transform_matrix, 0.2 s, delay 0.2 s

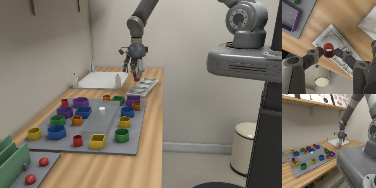R 591 -107 119, 4 -3 -100, 79 -61 5, 26, tips 0 -26 176, 30 108 169, 0 24 178, -30 108 169. Camera -11 1010 472, 43 -83 -35, -89 -46 -1
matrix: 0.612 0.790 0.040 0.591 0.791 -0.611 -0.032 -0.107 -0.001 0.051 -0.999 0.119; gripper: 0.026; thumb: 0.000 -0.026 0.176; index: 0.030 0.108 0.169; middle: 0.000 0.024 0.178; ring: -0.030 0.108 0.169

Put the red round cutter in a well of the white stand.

matrix: 0.600 0.799 0.042 0.591 0.800 -0.599 -0.033 -0.136 -0.001 0.054 -0.999 0.094; gripper: 0.011; thumb: 0.000 -0.021 0.175; middle: 0.000 0.017 0.176
